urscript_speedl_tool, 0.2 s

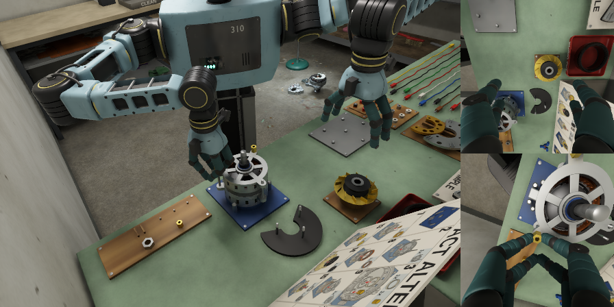R -85 490 511, 0 100 0, 86 0 -50, 7, tips 19 -12 130, 19 12 131, -19 6 129, -19 -5 129. L 233 392 524, 0 100 0, 59 0 -81, 108, tips 19 62 132, 19 -62 131, -19 -62 131, -19 63 131. Base. Camera 611, -6 65 76, 100 9 0

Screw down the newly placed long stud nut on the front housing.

speedl(in_tool([0.010, -0.039, -0.002, 0.01, 0.00, 2.19]), a=5) # right
rq_move(255) # right
set_thumb([0.000, -0.012, 0.011]) # right
set_index([0.000, 0.013, 0.017]) # right
set_middle([0.000, 0.016, 0.022]) # right
set_ring([0.000, -0.016, 0.021]) # right
speedl(in_tool([-0.002, -0.001, 0.000, 0.00, 0.00, 0.00]), a=5) # left
rq_move(6) # left
set_thumb([0.000, 0.000, 0.000]) # left
set_index([0.000, 0.000, 0.000]) # left
set_middle([0.000, 0.000, 0.000]) # left
set_ring([0.000, 0.000, 0.000]) # left
set_base([0.000, 0.000, 0.00])
